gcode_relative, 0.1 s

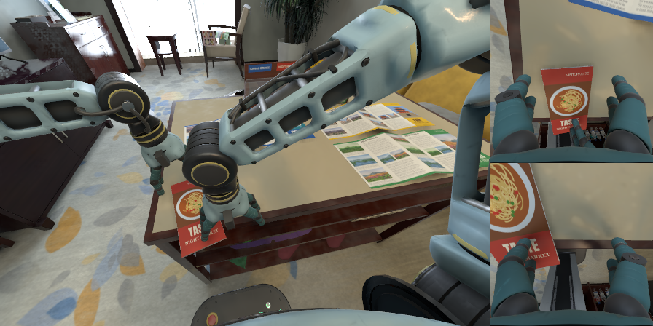R 292 -16 822, 1 -7 -100, 5 -100 7, 112, tips 19 -66 131, 19 66 131, -19 66 131, -19 -66 131. L 426 91 853, 1 -17 -98, 19 -97 17, 112, tips 19 66 131, 19 -66 131, -19 -66 131, -19 66 131. Base. Camera 131 -15 1194, 67 -13 -73, -19 -98 0

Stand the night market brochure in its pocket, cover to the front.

T2 G91 G1 X-4.0 Y-1.4 Z-3.7 A1.8 B0.2 C0.5 S111.7
